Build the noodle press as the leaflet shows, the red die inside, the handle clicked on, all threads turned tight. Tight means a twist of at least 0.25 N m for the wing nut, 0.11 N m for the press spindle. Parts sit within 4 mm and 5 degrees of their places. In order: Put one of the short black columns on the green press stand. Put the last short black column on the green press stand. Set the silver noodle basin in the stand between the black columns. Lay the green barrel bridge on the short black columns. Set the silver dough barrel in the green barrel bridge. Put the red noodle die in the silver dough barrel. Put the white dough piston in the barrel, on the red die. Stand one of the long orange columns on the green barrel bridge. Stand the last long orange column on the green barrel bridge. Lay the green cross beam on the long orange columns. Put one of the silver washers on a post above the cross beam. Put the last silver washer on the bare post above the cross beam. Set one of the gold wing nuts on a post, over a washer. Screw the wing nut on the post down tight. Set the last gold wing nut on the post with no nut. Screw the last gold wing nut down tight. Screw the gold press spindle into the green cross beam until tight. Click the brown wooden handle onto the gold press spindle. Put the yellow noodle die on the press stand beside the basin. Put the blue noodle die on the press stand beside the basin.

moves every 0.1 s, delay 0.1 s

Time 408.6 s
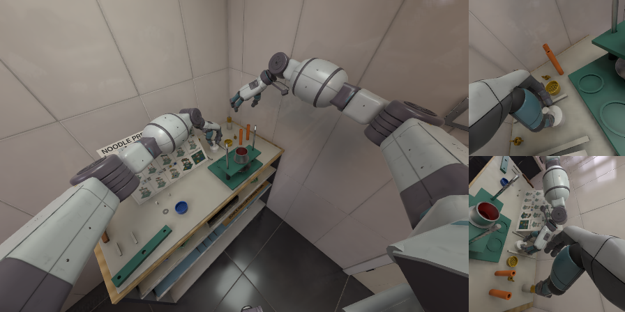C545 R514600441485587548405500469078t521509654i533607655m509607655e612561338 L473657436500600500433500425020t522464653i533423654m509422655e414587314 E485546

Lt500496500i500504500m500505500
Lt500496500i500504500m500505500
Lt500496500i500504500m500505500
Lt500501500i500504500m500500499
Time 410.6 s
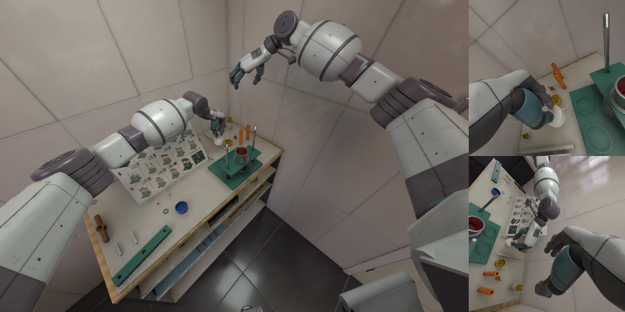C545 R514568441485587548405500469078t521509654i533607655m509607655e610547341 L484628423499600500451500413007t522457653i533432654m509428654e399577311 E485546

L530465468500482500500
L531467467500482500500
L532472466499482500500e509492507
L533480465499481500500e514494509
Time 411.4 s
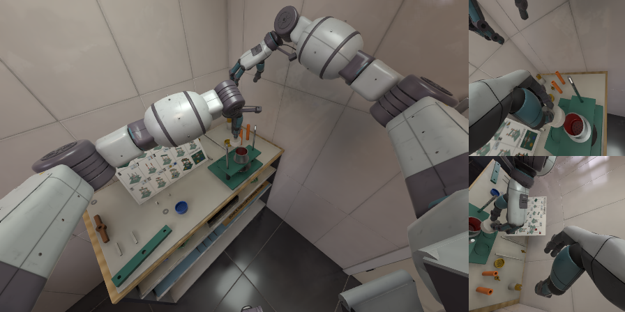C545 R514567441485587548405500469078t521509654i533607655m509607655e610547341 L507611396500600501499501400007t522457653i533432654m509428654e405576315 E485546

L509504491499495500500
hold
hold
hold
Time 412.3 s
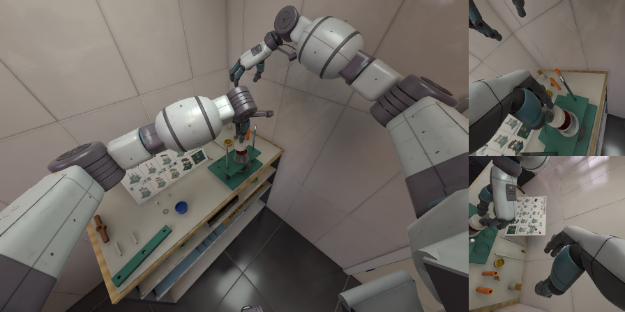C545 R514567441485587548405500469078t521509654i533607655m509607655e610547341 L510613393500600500506500400007t522458653i533432654m509429654e408577316 E485546

L506511497500500501500
L503510499
L501508500
L500508500
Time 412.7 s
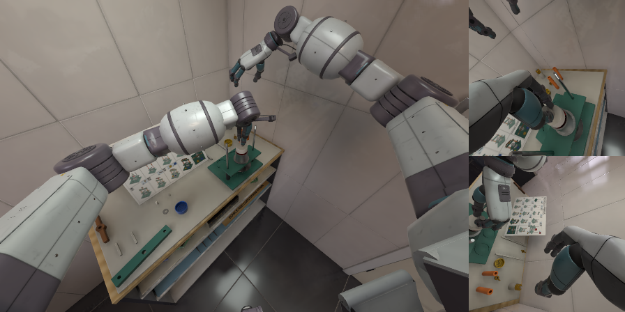C545 R514567441485587548405500469078t521509654i533607655m509607655e610547341 L512617392499600500506500400007t522458653i533432654m509429654e410579315 E485546

L499507500
L499506500
L500504500
Le500497501
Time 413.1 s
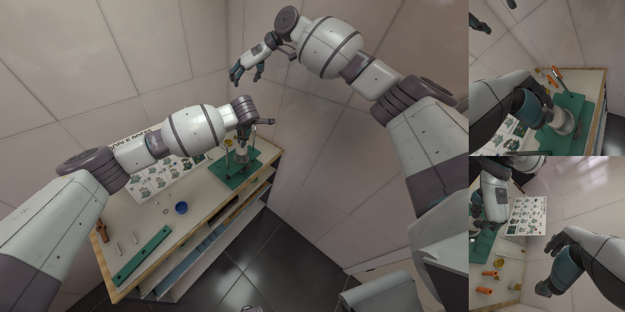C545 R514567441485587548405500469078t521509654i533607655m509607655e610547341 L512620392499600499506500400007t522458653i533432654m509429654e410581315 E485546

hold
hold
L500508499
L500516500t499488497
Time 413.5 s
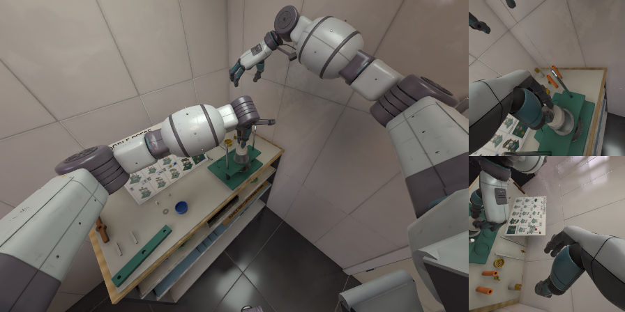C545 R514567441485587548405500469078t521509654i533607655m509607655e610547341 L512620392499600500506500400007t522458653i533432654m509429654e410580315 E485546

L500521500
L500519500
L500515499
L500511500
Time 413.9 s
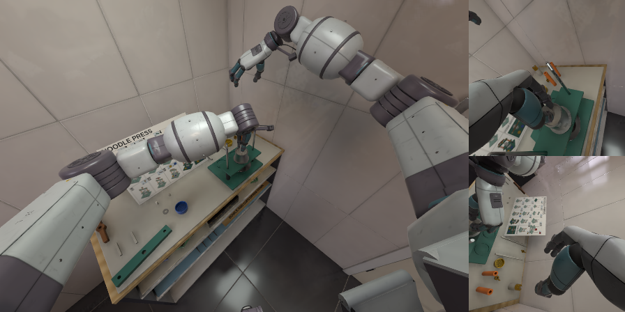C545 R514567441485587548405500469078t521509654i533607655m509607655e610547341 L512628392499600499506499400007t522458653i533432654m509429654e410585313 E485546

hold
L500501500
hold
hold
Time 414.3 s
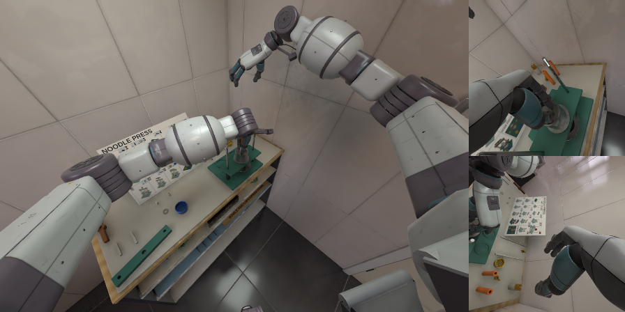C545 R514567441485587548405500469078t521509654i533607655m509607655e610547341 L512630392499600500506500400007t522458653i533432654m509429654e410585313 E485546

R500511501499501500500t500501500i500499500m500498500 L500501500t499491497i499503499m500506497
R499523503498502499500t500505500i500495500m500495500 Lt500497499i500501500m500502499
R498538505496504499500t500508500i500492500m500491500 Lt500501500i500499500m500499500
R498546507495505499500t500510500i500490500m500490500e494514502 L500499500
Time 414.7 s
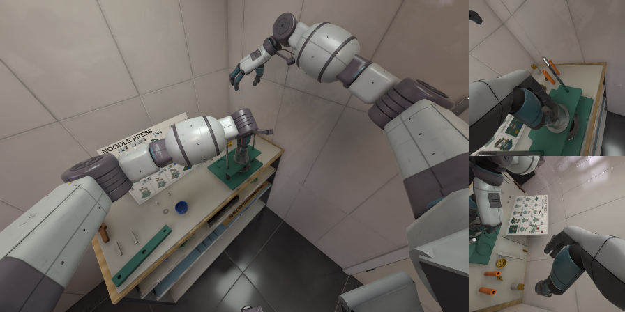C545 R513576442487588545404500472069t521513654i533602655m509602655e609551342 L512630392499600500506500400009t522459653i534431654m509428654e410586313 E485546

R498553508494506498500t500510500i500489500m500489500e493515502 Lt500501500i500499500m500499500
R498555508494507498500t500509500i500489500m500489500e491517502 L500496500t500501500i500499500
R498556507494507499500t500509500i500495500m500494500e489519503 L500489500t500503500i500497500m500497500
R498555508494507499500t500503500i500496500m500495500e488519503 L500479501t500506500i500491500m500493500
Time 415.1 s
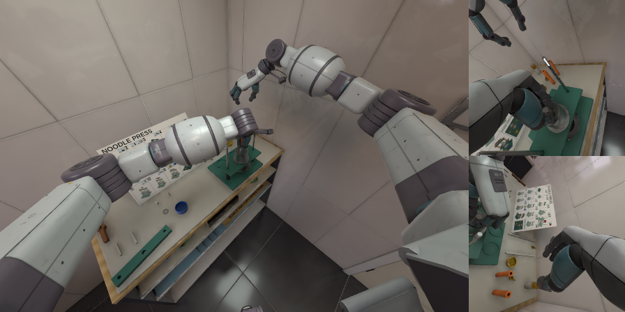C545 R513598445493592538402500481045t521524654i533589655m509589655e605558343 L512628392499600500506500400013t522461653i534430654m509426655e410585313 E485546

R498554508494506499500t500503500e486519503 L498474501i500491500e497484506
R498557507494506499500t500501499m500498499e484521504 L493475501499501500500t500502500
R498553508495506499500t500507499i500496500m500497499e483520503 L478476505499504500500
R498548508495506499500t500501500i500499500m500500499e483518503 L462479507499508500500
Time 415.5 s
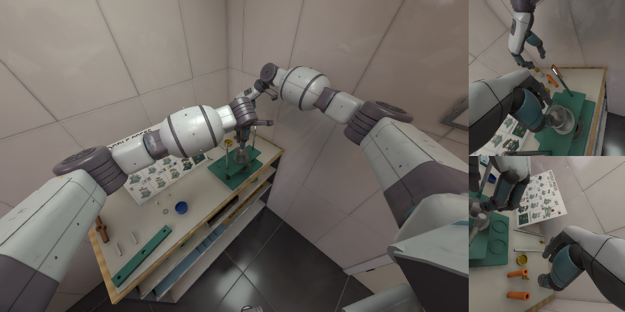C545 R512620448497595530401500489038t522528653i533587655m509586654e598565344 L509618393499600499503500400024t522465653i534421654m509420655e406578314 E485546

R497540505496505499500t500504500i500498500m500499500e485515502 L449487503498510500500
R497527503497503500500t500499501i500501500m500502501 L443491497499511500500
R499510502t500499500 L442494490499512499500
L445500481499512499500
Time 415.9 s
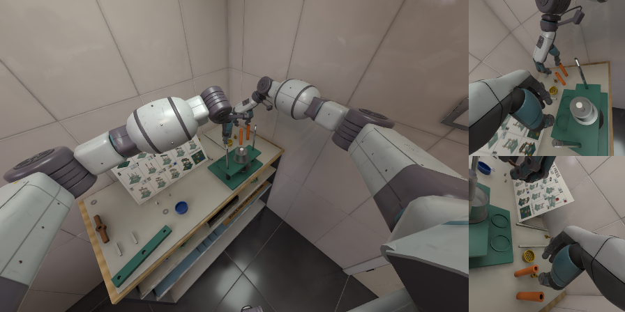C545 R512633450498597526400500494038t521529653i533586655m509587655e594570345 L484614391498600499486498401024t522465653i534421654m509420655e387575305 E485546

L447506475499512499500e448500460
L449506473500512499500e449498457
L450509470500511499500i500499501e452498454
L452511467499511499500
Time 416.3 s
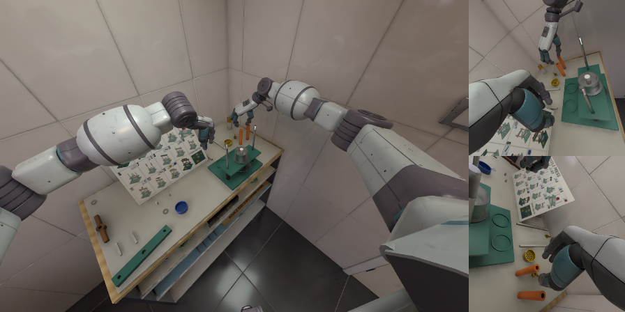C545 R512633450498597526400500494038t521528653i533587655m509587655e594570345 L466616382499600500472500404024t522465653i534420654m509420655e366575288 E485546

L453511466499511499500
R500499500 L454512465499511499500
L456514465499511499500
L459513468499510499500
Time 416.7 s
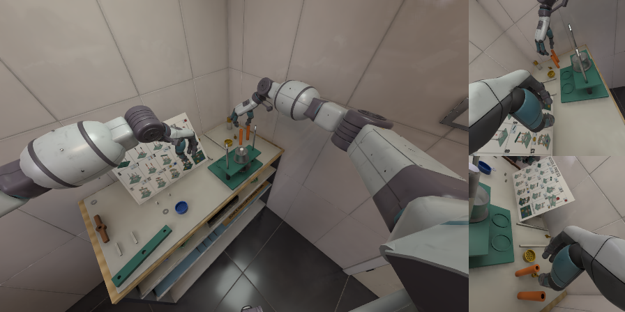C545 R512633450498597526400500494038t521528653i533587655m509587655e594570345 L447621368499600500457500410025t522465653i534420655m509420655e351574267 E485546

L468510475499507500500e478491462
L478507483499505500500
L489504492
L497503497
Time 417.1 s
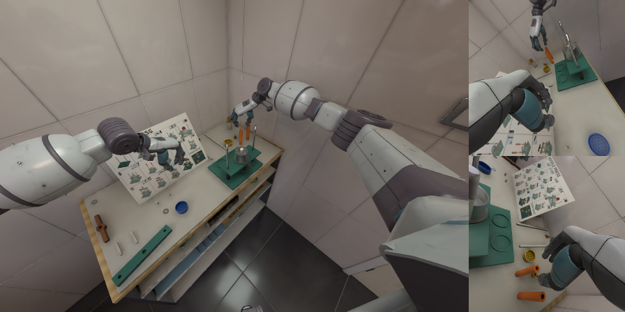C545 R512632450498597526400500494038t521528653i533587655m509587655e594570345 L437624361500600500450500414025t522465653i534420655m509420655e344572256 E485546

hold
L500499501500500500500
hold
hold
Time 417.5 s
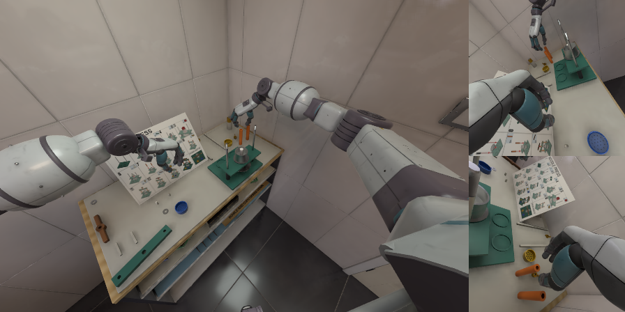C545 R512633450498597526400500494038t521528653i533587655m509587655e593570345 L437624361500600500450500414025t522465653i534420655m509420655e344572255 E485546

hold
L500500500
R500500500
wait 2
R499508498
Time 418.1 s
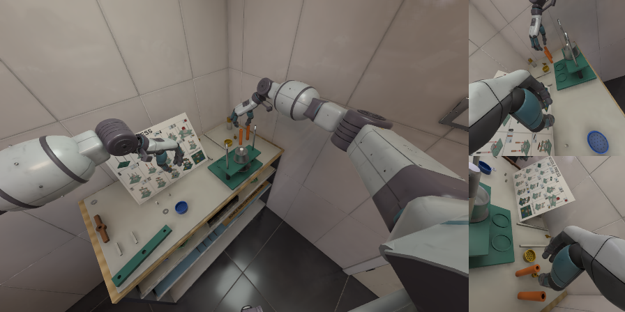C545 R512633450498597526400500494038t521528653i533587655m509587655e593570345 L437624360500600500450500414025t522465653i534420655m509420655e344572255 E485546

R498516496
R498522496500501499500
R499521498 L500500500
R499519500
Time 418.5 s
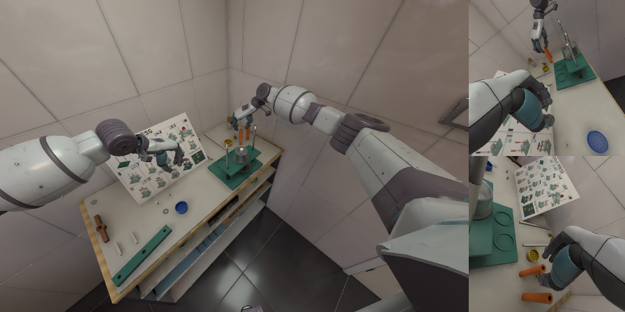C545 R511640449499597526400500495038t521528653i533587655m509587655e593574344 L437624360500600500450500414025t522465653i534420655m509420655e344572255 E485546

R499517501
R499515502
R500512503
R500508502
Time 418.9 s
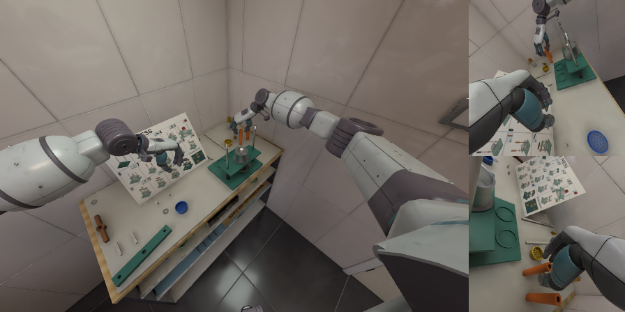C545 R511646449499597526400500495038t521528653i533587655m509587655e590577344 L437624360500600500450500414025t522465653i534420655m509420655e344572255 E485546

hold
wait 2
Rt500504500i500496500m500496500
Rt500505500i500494500m500494500
Rt500505500m500494500
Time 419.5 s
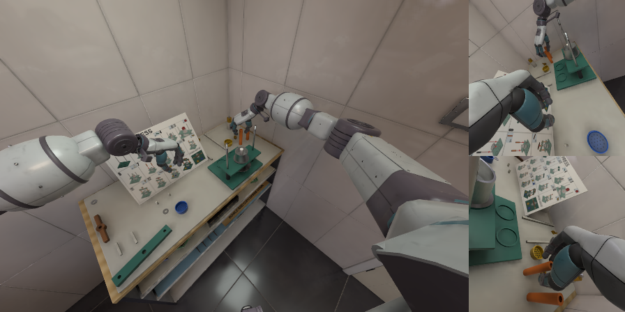C545 R511647450499597526400500495035t521530653i533585655m509585655e590577344 L437624360500600500450500414025t522465653i534420655m509420655e344572255 E485546

Rt500504500i500494500m500494500
Rt500504500i500494500m500494500
Rt500504500i500494500m500494500
Rt500504500i500494500m500494500
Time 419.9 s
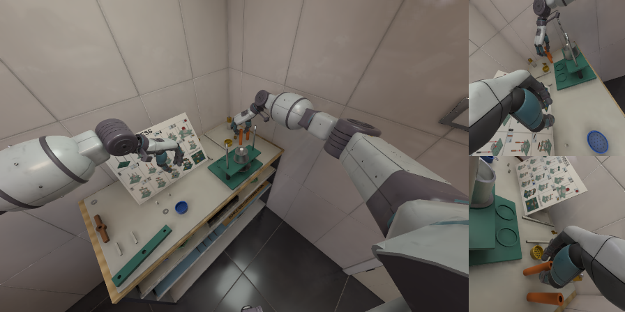C545 R511647450499597526400500495021t522536653i533577655m509578655e590577344 L437624360500600500450500414025t522465653i534420655m509420655e344572255 E485546

Rt500504500i500494500m500494500
Rt500504500i500494500m500494500
Rt500503499i500498499m500498499
Rt501510497i499496498m499496497
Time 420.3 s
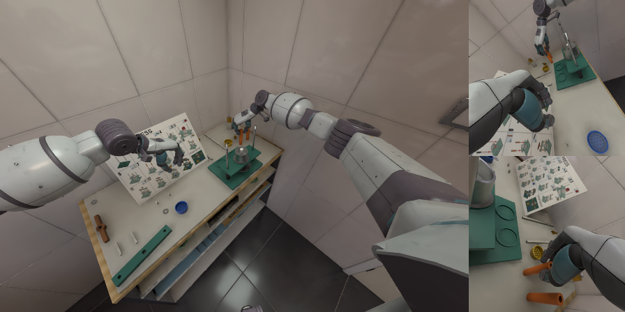C545 R511647450499597526400500495014t522537654i534571656m509572656e590577344 L437624360500600500450500414025t522465653i534420655m509420655e344572255 E485546

Rt501516495i499494497m499494496
R500494500t501517495i499493497m499492496e503494501
R500485500i499492497e505490502
R500475500e507487502
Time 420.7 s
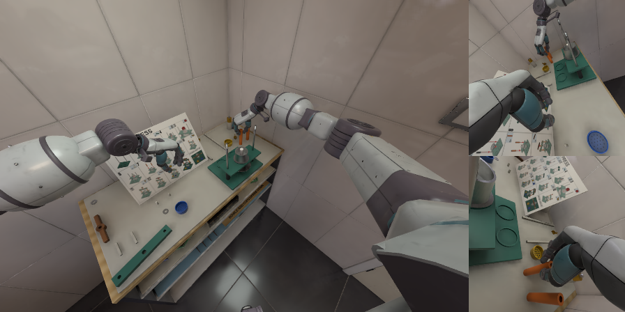C545 R511646449499597526400500495011t522540653i534570654m509573655e591575344 L437624360500600500450500414025t522465653i534420655m509420655e344572255 E485546

R501471499m500491496e507487502
R502465497500501500500i498494498e512484500
R503457493500504501500e520481497
R504453486500507501500e529478494
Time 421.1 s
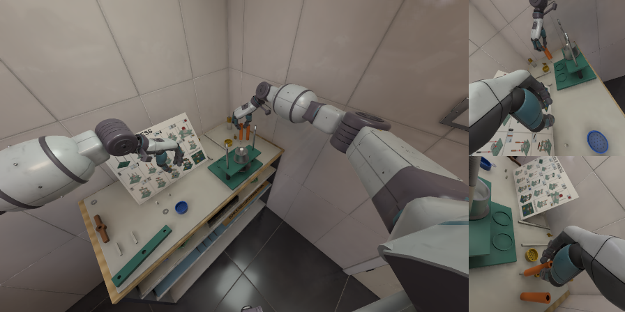C545 R511633449499596526400501496011t522540653i534570654m509572654e596569344 L437624360500600500450500414025t522465653i534420655m509420655e344572255 E485546

R507451480500510501500
R508452476500512500500
R509451475500514500500
R508451474500515501500
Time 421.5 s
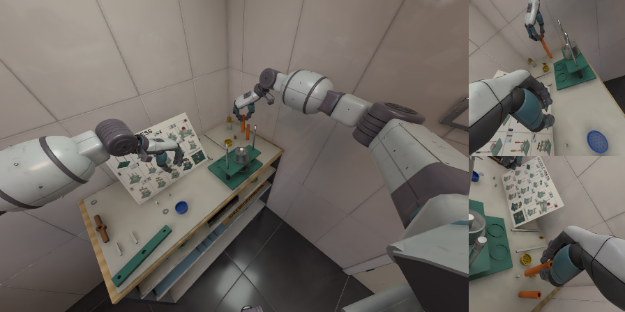C545 R514613441503596527401500511011t522540653i534570654m509572654e611559339 L437624360500600500450500414025t522465653i534420655m509420655e344572255 E485546

R508453473499515501500e530474486
R508453473499515501500
R509453472500516500500
R510455470500517500500
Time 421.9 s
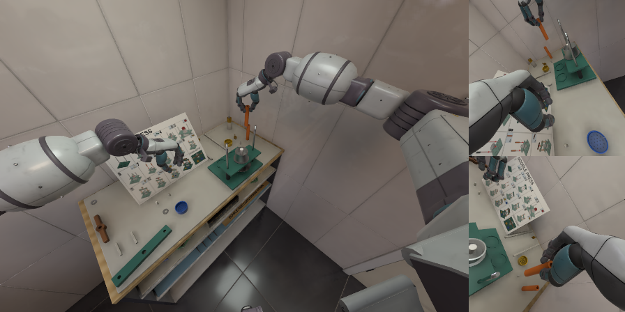C545 R518594430508596526405499532011t522540653i534570654m509572654e623550333 L437624360500600500450500414025t522465653i534420655m509420655e344572255 E485546

R511457468499518500500
R511464467499518500500
R511474467499518500500e517484487
R510484471498515500500
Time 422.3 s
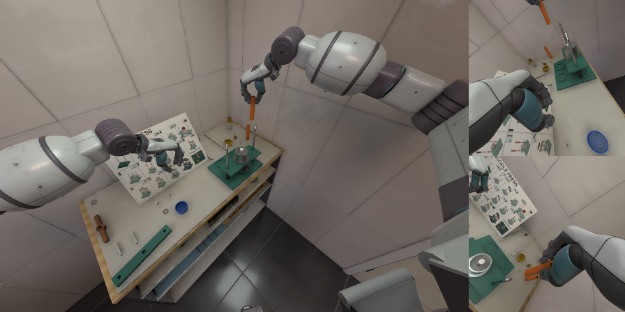C545 R522578416514596523416499555011t522540653i534570654m509572654e631543327 L437624360500600500450500414025t522465653i534420655m509420655e344572255 E485546

R508492478498512500500
R505497486499507499500
R502500494499503499500
hold
